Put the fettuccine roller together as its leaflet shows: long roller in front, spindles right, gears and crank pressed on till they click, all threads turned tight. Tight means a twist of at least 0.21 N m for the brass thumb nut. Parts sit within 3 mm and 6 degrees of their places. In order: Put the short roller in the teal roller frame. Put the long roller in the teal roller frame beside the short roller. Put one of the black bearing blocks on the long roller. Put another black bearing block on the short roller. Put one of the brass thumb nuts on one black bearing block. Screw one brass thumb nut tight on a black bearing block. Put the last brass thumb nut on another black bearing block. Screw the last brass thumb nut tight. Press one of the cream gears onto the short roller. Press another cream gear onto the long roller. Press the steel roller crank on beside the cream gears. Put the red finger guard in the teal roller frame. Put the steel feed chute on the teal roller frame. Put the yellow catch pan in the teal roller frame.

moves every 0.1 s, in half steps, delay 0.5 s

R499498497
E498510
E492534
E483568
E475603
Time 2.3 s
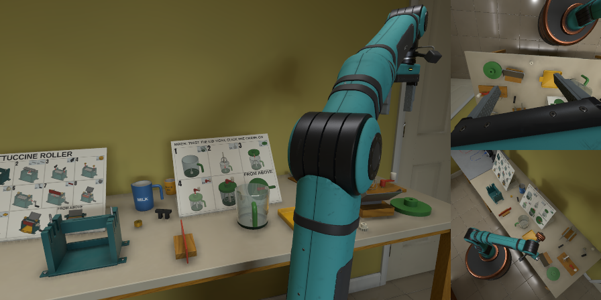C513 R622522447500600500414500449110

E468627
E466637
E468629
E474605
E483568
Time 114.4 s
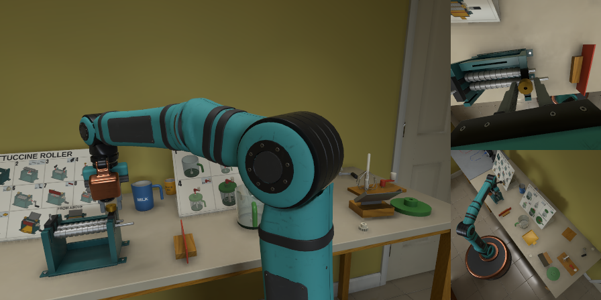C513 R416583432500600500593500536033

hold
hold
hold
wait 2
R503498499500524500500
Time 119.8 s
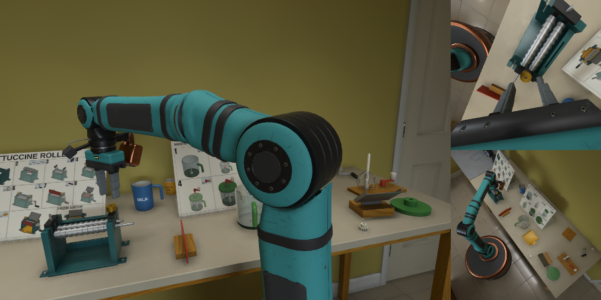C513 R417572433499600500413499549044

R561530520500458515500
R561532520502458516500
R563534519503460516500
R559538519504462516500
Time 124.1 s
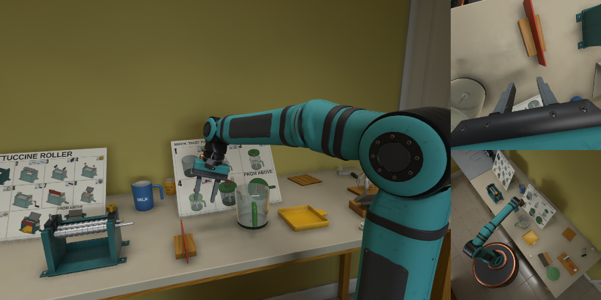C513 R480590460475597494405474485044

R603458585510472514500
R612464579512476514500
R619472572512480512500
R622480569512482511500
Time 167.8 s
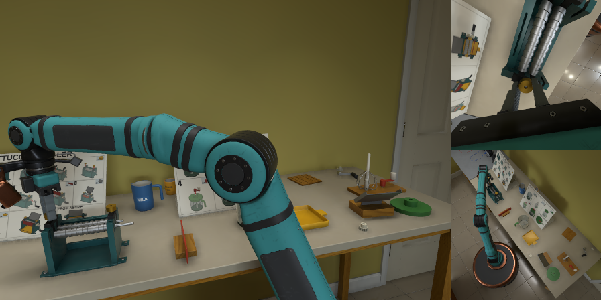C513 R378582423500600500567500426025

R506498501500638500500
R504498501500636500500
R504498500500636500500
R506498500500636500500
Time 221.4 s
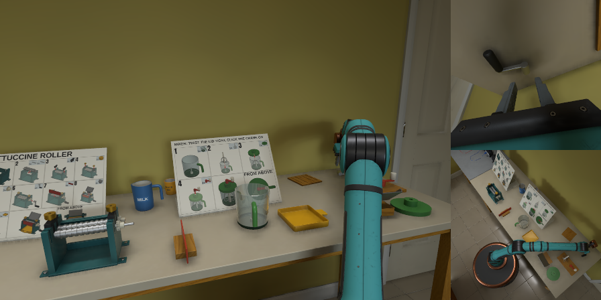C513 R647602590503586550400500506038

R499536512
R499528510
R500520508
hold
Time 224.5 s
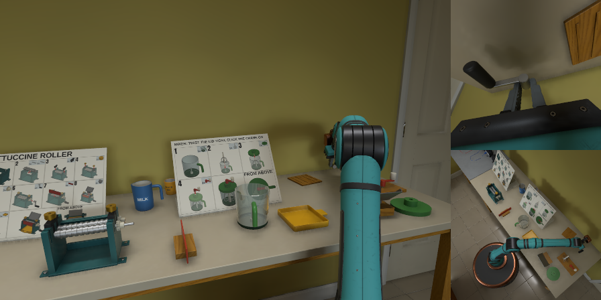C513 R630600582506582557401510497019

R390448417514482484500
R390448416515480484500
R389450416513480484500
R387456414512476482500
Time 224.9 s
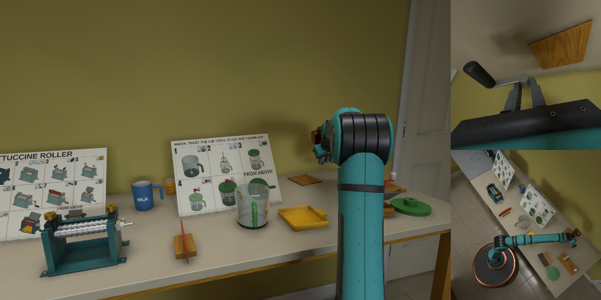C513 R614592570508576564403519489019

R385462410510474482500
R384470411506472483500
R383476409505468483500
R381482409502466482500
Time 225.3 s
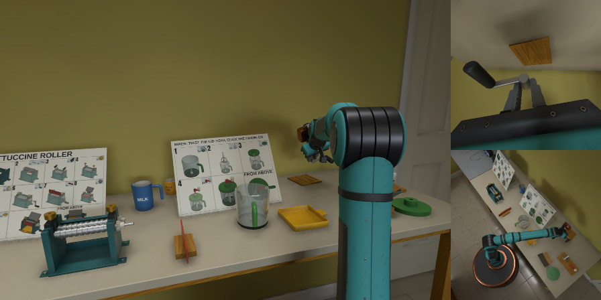C513 R596584557508569572407530481019

R379490408499462480500
R380494406497462481500
R379498407496460482500
R379498407497460482500
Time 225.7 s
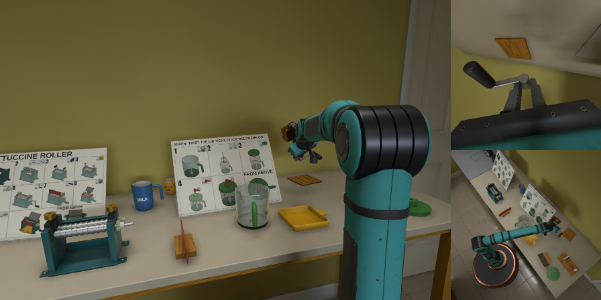C513 R574577541504563577415542469019

R379498408498460482500
R380498407500458482500
R379498406501458482500
R379500405501458483500
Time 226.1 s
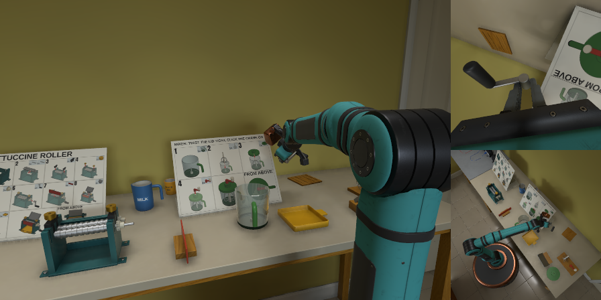C513 R557576528496563577426551455019

R378498405503460485500
R378502407503460486500
R379504408505462488500
R380510408504464489500
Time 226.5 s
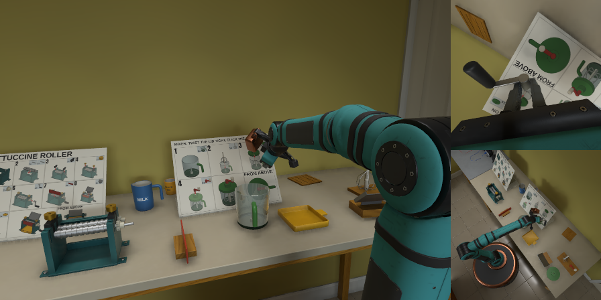C513 R537576513486565575444558440019

R379514407503466492500
R380518406501468496500
R380520407500468500500
R382524406500470502500
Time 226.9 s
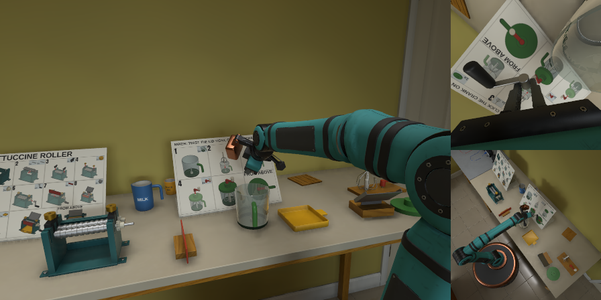C513 R514576495475565571468564430019

R381524408500472502500
R381528406500474502500
R382528408498474502500
R381528406498474502500
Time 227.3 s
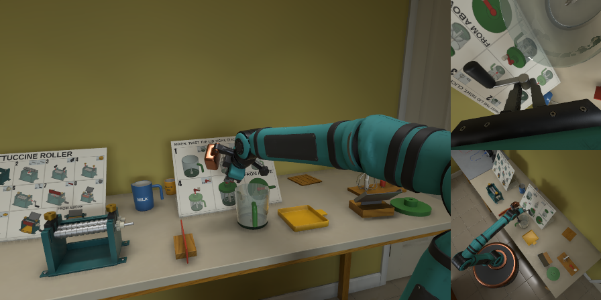C513 R494579480465566567485567427019

R380528407498474502500
R380528406500474502500
R383528408500474502500
R389526413500474502500
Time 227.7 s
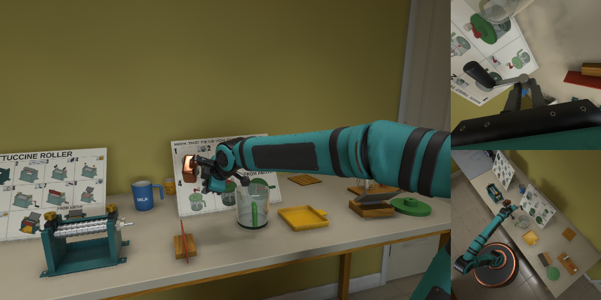C513 R475584465455565561496567426019

R400524420498476502500
R413520431497480504500
R431514443497484504500
R449510459500488502500
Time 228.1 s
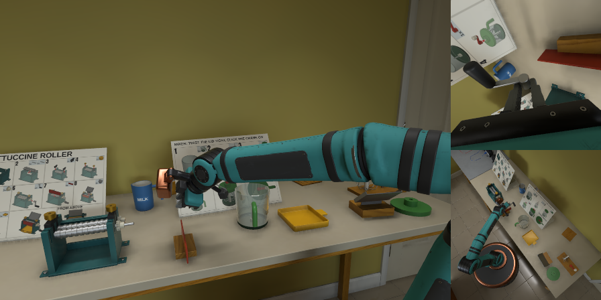C513 R455589450446565554506567426019

R467504473
R483502486500496500500
R494498492
hold
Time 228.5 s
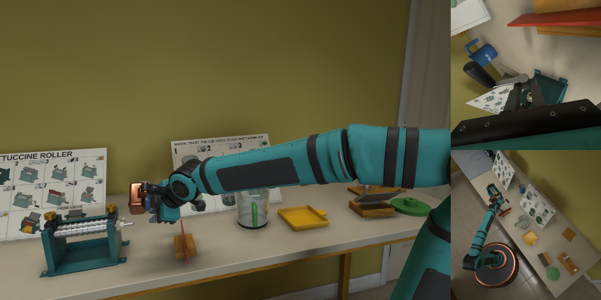C513 R441593438440564547514567427019

hold
hold
hold
hold
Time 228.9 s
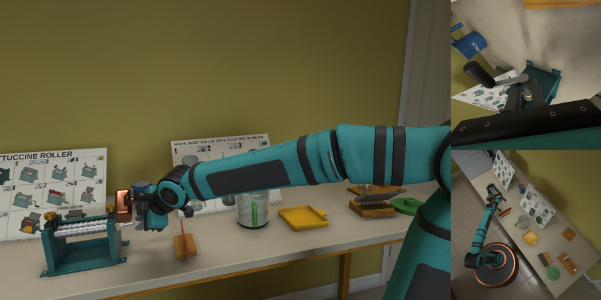C513 R433594432437564544518567428019

hold
hold
hold
hold
R504500501
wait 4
R496494499502500500500
R490492500
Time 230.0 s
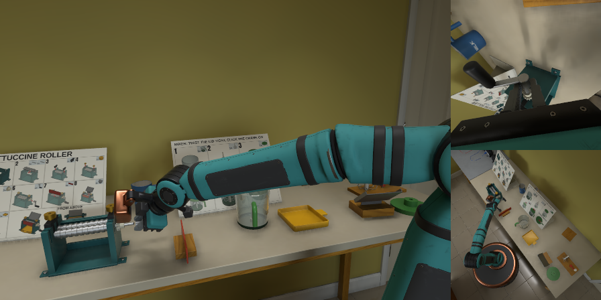C513 R433594432437564544518567428019

R484492498501500502500
R482494498
hold
hold
hold
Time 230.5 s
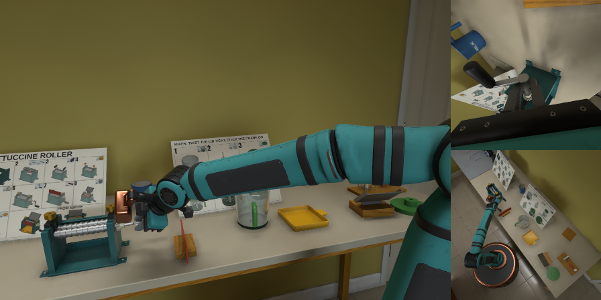C513 R433594433437564544518567428019

hold
R493498496
R483498494
R479498493
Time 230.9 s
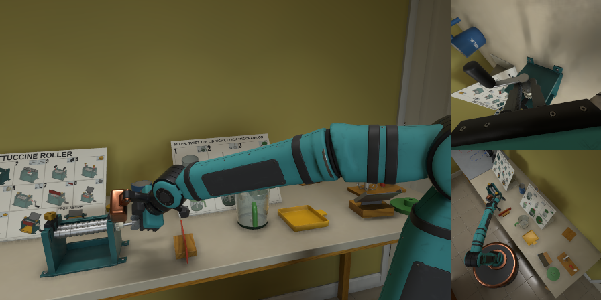C513 R430594433436563544517567428019

R481498493
R487498495
R491498496
hold
hold
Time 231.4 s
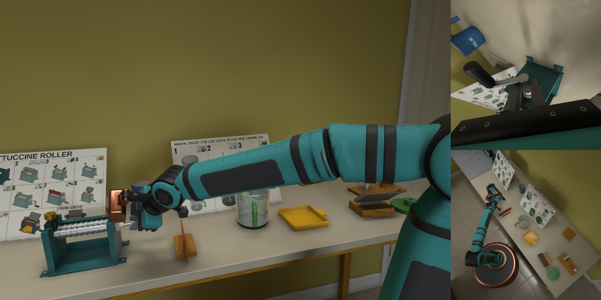C513 R429594432436563544517567428019

hold
R500500500
R506500501
R508500502
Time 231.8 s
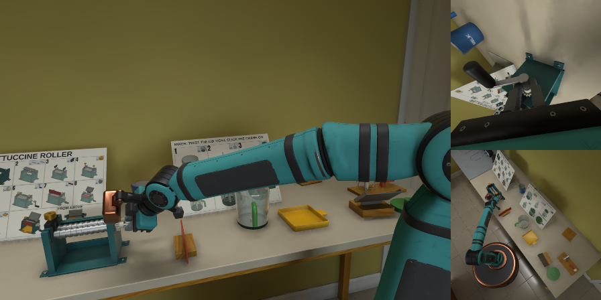C513 R427594432437563544517567428019

R510500500
hold
hold
hold
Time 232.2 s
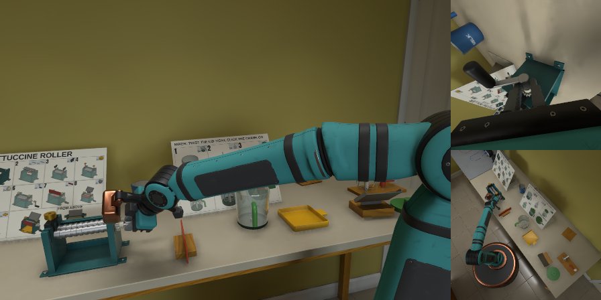C513 R427594432437563544517568428019

R504498499
R502498499500502498511
hold
R502498499
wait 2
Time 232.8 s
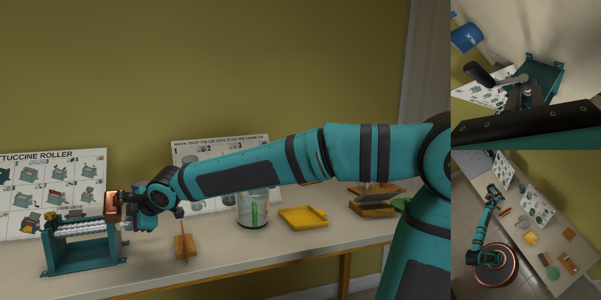C513 R427594432436563544517568428019

hold
R505494497
R517480488
R532466477
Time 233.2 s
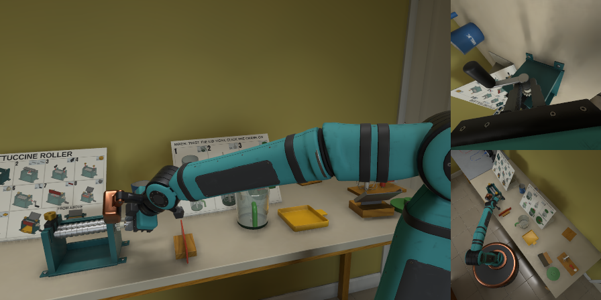C513 R427594432437563544517568429019

R540456471
R540458472
R527472482
hold
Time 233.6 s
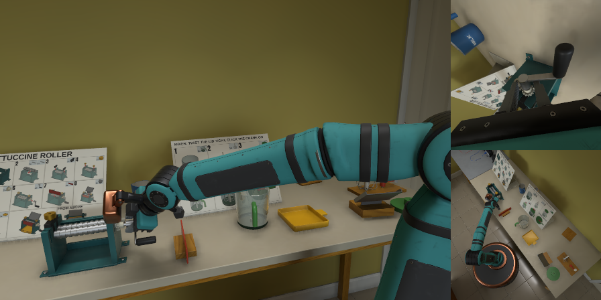C513 R427593431437563545517568428030

hold
hold
R509500498495506503496
R515502499490516506500
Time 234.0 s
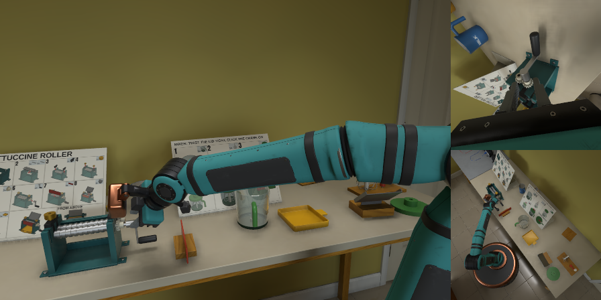C513 R433587427437563545517568428030

R524504501484526509500
R528506503480534508500
R532508502477538509500
R534510502477540510500
R534510502478540512500
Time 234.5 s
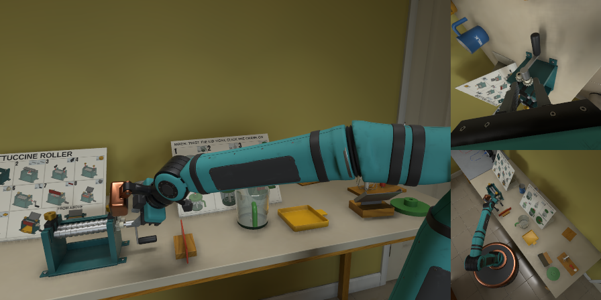C513 R434586427437563545517567428027

R534510504479540511500
R533510504479542511500
R533508504480542512500
R534508503481542513500
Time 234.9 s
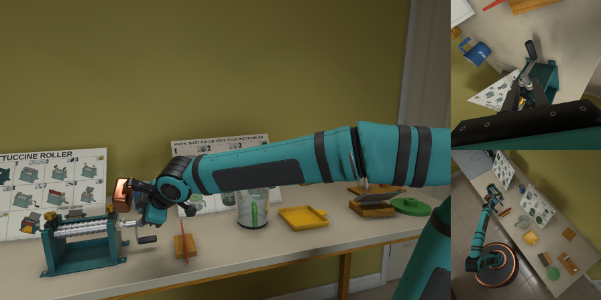C513 R438588427442565548501560420026

R535508503482542515500
R534508503482542514500
R532508502485542514500
R533508502485542513500
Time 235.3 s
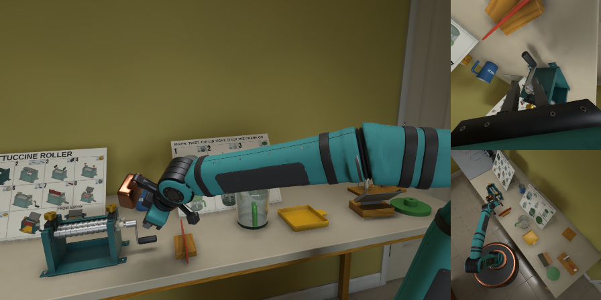C513 R444590428450569553474547415026

R534508501486542514500
R534508502486542515500
R534508503489544515500
R534508503490544515500
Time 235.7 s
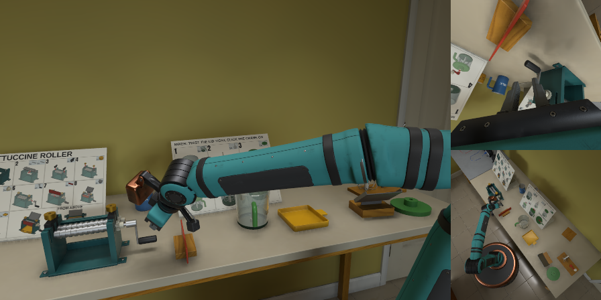C513 R450592429458571556451534420026

R533510503491544516500
R534510502492544517500
R533508501493542517500
R531506502494540517500
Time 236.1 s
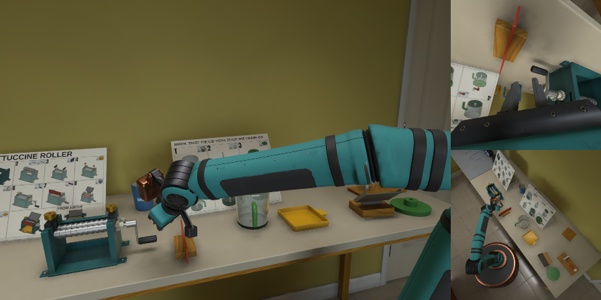C513 R455593429465572559433524430026

R529506501494536515500
R523504502495530511500
R519504501496524509500
R515502501498518506500
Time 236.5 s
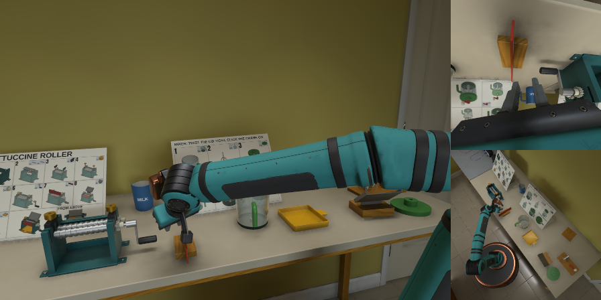C513 R461595430474573563413512451026

R511502499499512504500
R506500500499506502500
R502498499
hold
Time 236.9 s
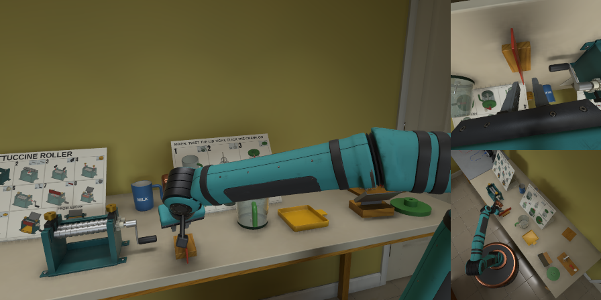C513 R465597430481573565405503470026

hold
hold
hold
hold
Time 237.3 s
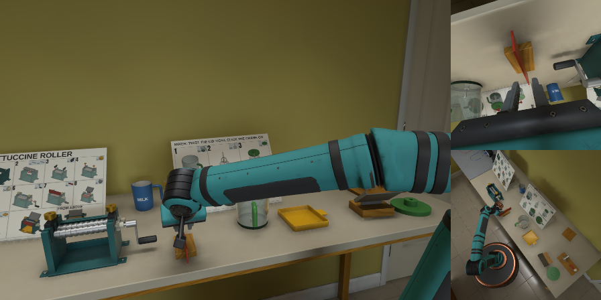C513 R467597431484573566403500476026

R500514508
R498528518
R496538524
R496538524
R497534522
R497530520
R496524516
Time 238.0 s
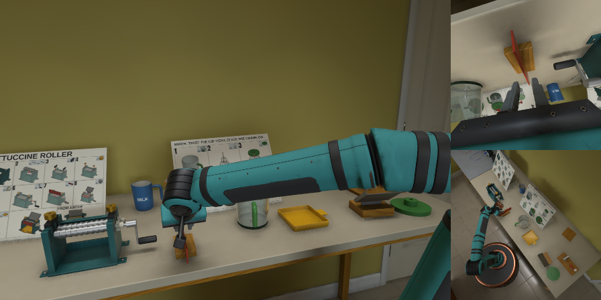C513 R466599432484573566403500476026

R500518510
hold
R501502502
R500498500
